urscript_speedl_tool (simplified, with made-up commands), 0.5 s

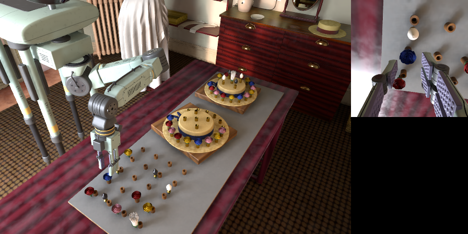R -237 731 621, -7 99 -15, 91 0 -41, 38. Base. Camera 1639, 1 63 78, 100 -1 0

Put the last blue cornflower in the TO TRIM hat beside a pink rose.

speedl(in_tool([-0.007, -0.007, 0.010, 0.00, 0.00, 0.00]), a=5)
rq_move(174)
set_base([0.000, 0.000, 0.000])
